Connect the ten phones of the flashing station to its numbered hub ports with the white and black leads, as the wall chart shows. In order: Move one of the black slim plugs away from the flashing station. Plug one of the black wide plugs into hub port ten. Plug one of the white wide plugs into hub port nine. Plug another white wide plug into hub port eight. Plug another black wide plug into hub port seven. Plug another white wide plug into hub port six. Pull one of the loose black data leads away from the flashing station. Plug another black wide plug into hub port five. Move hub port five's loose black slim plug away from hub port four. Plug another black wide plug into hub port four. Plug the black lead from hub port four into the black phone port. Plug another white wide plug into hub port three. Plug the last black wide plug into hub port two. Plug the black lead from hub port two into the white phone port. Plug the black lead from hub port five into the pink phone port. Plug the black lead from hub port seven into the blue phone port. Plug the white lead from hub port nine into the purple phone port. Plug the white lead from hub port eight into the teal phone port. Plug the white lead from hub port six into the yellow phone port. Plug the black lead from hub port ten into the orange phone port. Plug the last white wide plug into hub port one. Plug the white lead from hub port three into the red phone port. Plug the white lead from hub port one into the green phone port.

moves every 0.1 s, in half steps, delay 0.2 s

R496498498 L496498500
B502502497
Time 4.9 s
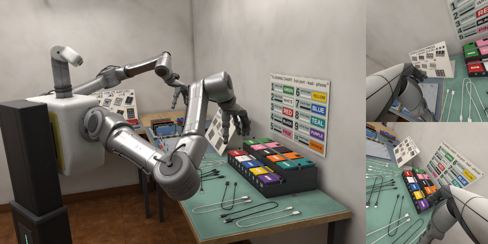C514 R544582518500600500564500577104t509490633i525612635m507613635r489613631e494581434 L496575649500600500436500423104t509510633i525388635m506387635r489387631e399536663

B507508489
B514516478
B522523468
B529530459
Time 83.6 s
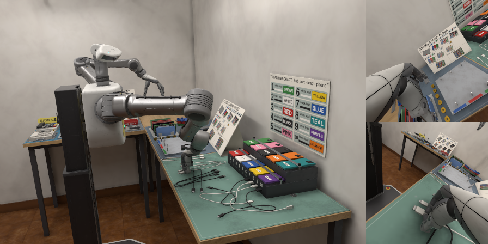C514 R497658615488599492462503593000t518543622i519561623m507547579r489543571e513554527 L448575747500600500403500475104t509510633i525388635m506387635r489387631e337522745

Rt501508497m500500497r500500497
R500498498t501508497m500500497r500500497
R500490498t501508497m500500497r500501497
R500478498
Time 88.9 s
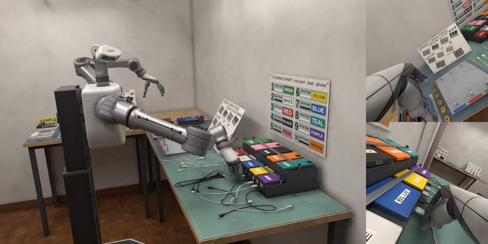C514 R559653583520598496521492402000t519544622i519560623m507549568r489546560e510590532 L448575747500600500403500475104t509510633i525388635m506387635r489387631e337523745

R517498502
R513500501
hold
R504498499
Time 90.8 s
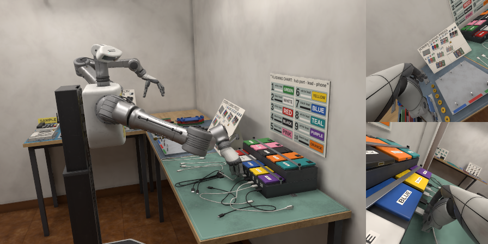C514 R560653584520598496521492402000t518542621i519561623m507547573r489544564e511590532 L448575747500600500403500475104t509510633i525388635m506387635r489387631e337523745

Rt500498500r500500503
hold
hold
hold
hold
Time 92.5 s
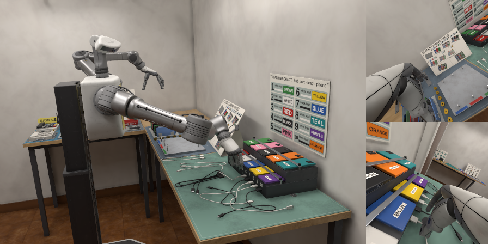C514 R560641583520598496521492402006t517535622i518568624m507547580r489543571e511578531 L448563747500600500403500475104t509510633i525388635m506387635r489387631e337512744

R498458499e501458504 L497458497e503456503
R498456499e500458502 L497456497e505456503
R498462499e501462504 L497462497e505458503
R498476499e499472504 L498476499e505464503
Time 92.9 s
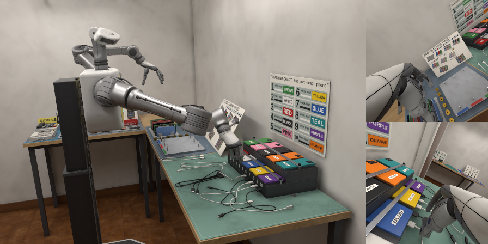C514 R560631583520598496521492402006t517535622i518568624m507547580r489543571e511569532 L448553747500600500403500475104t509510633i525388635m506387635r489387631e337504745

hold
hold
hold
hold
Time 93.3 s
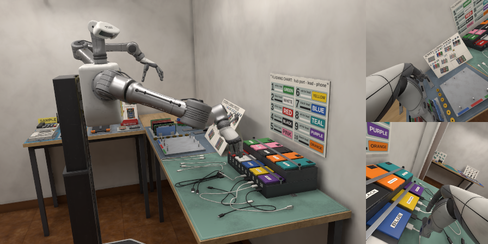C514 R560628584520598496521492402006t517535622i518568624m507547580r489543571e511563532 L448550747500600500403500475104t509510633i525388635m506387635r489387631e337496745

hold
hold
R502498500502498500500
R505498503504494499500
R510498508506490499500
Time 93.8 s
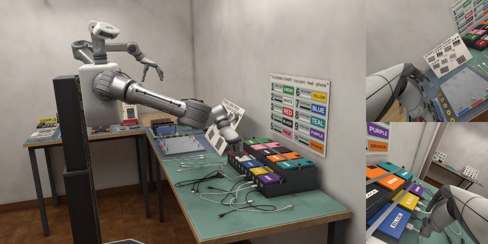C514 R560627584520598496521492402006t517535622i518568624m507547580r489543571e511563532 L448549747500600500403500475104t509510633i525388635m506387635r489387631e337497744

R514498515508486498500
R519498520512482497500
R525496527513476495500e500488492
R528492532515470494500e502482489
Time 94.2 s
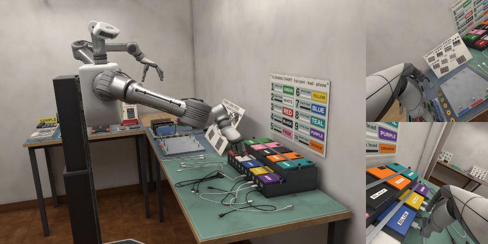C514 R563627587521598503529497404006t517535622i518568624m507547580r489543571e511563531 L448549747500600500403500475104t509510633i525388635m506387635r489387631e337497744

R530486538517466492500e501480487
R531480544518460490500e498482484
R529474553518452488500e498478482
R526470558517446486500e498478482
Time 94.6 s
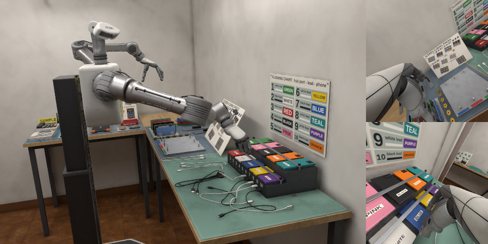C514 R570626596523596518550505414006t517535622i518568624m507547580r489543571e511559529 L448549747500600500403500475104t509510633i525388635m506387635r489387631e337497744

R521462563515440484500e495480479
R514454569514434482500e495478479
R504448569511428479500e494474477
R490444570508422473500e492476473
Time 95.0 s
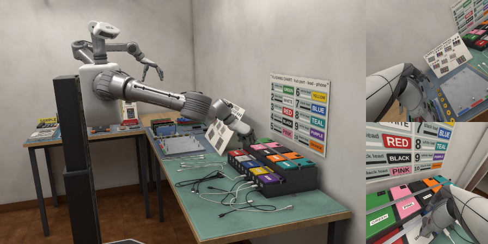C514 R575620608521591535577506437006t517535622i518568624m507547580r489543571e511555526 L448549747500600500403500475104t509510633i525388635m506387635r489387631e337497744

R477440567505418470500e492474475
R459442563502414467500e489474472
R442444557500410465500
R425448547495408462500
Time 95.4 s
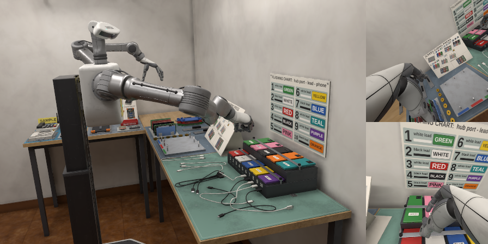C514 R572607626512586549599489496006t517535622i518568624m507547580r489543571e510549521 L448549747500600500403500475104t509510633i525388635m506387635r489387631e337497744

R410452536494404456500
R393458527489396447500
R382470522479384429500
R384480521474380408500
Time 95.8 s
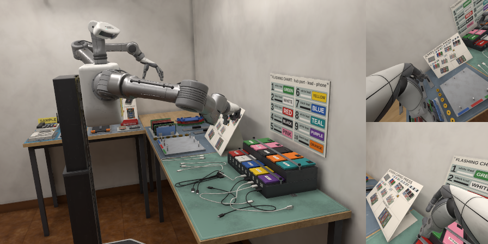C514 R558598635504587550578466553006t517535622i518568624m507547580r489543571e507543516 L448549747500600500403500475104t509510633i525388635m506387635r489387631e337497744

R397492518474382397500
R413500515475386395500
R424506508479388396500e518456533
R432510498482388399500e516456531
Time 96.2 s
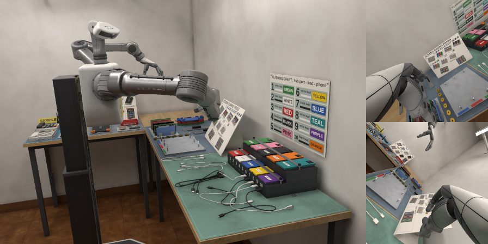C514 R533593640528586543471465589006t517535622i518568624m507547580r489543571e508534516 L448549747500600500403500475104t509510633i525388635m506387635r489387631e337497745

R438514490485386403500e514458534
R444518482485386409500e514458532
R450520471482384416500e512456532
R452526456478378423500e511454537
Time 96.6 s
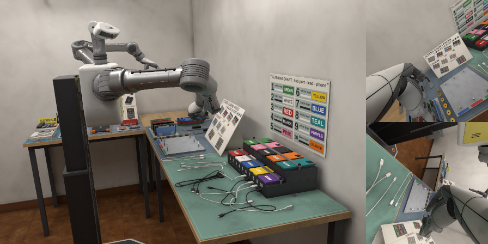C514 R520595640541563566409525533006t517535622i518568624m507547580r489543571e511526522 L448549747500600500403500475104t509510633i525388635m506387635r489387631e337497745

R457530438470376433500e509456539
R472526424459390448500e509462537
R490520416452414462500e508474535
R509510418449434469500e509482529
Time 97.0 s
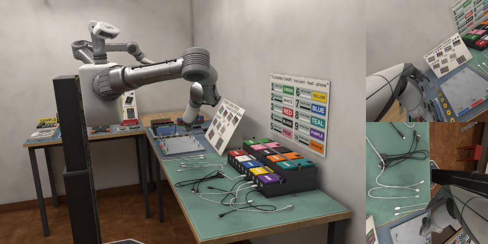C514 R509601630506561579444568453006t517535622i518568624m507547580r489543571e512516528 L448549747500600500403500475104t509510633i525388635m506387635r489387631e337497745

R525500422450448471500e508488527
R536492428452458472500e507488529
R542484435455466474500e506488525
R544476442459472473500e506490523
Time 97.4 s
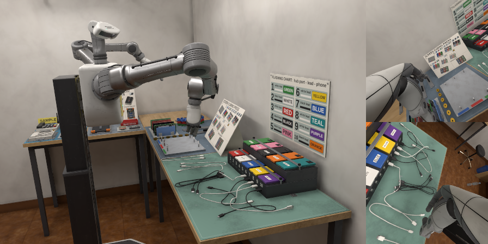C514 R512604612491585553491552415006t517535622i518568624m507547580r489543571e513512532 L448549747500600500403500475104t509510633i525388635m506387635r489387631e337497745

R542472451461478474500e507492519
R539470458466482477500e505494521
R535472465471486480500e504494518
R530474470475490481500e504496518
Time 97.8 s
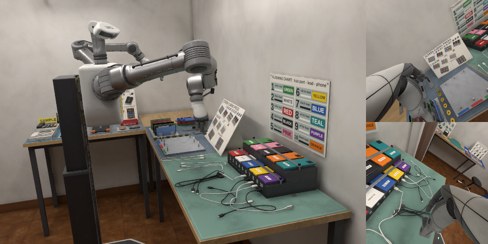C514 R522599599500597525516525404006t517535622i518568624m507547580r489543571e514510535 L448549747500600500403500475104t509510633i525388635m506387635r489387631e337497744

R523476476480492484500e503496514
R516480482485494489500e502498510
R512486489490498492500e503500505
R504492493495500495500
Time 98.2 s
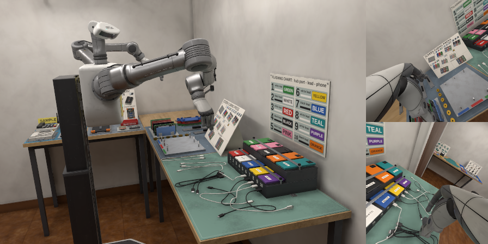C514 R528594593510599509525507403006t517535622i518568624m507547580r489543571e514508537 L448549748500600500403500475104t509510633i525388635m506387635r489387631e337497744

R501496496
hold
hold
hold
R498506499e500508502 L499504496e505508503
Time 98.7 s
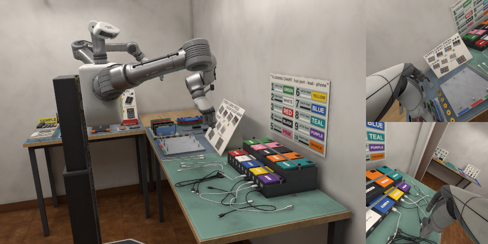C514 R530593592513599506526503403006t517535622i518568624m507547580r489543571e514508538 L448549747500600500403500475104t509510633i525388635m506387635r489387631e337497744

R498518499e500520502 L499516496e505520503
R497534497e500536502 L497532497e503536503
R499546496e502546501 L498544499e503542503
R500554498e503552503 L498554499e505542503
